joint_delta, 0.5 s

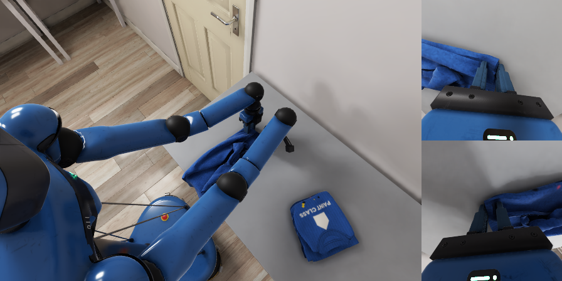R joints -13 58 36 8 -99 -76, 682 -47 16, -12 11 -99, -99 0 12, 24. L joints -12 55 42 7 -102 -76, 676 63 17, -12 -10 -99, 99 0 -12, 24. Torso joints 553. Base. Camera 282 -295 985, 20 39 -90, 78 -62 -9

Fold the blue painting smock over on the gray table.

R500493509501493501488 L499490515501494501488 B500500500
